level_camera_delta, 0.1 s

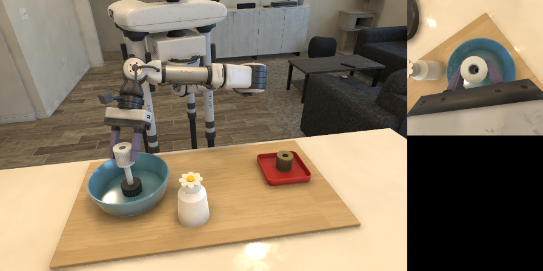R -225 391 555, -14 80 -58, -97 0 25, 47. Camera 1450, -2 52 85, 100 4 0

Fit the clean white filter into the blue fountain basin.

R500518500500500500492
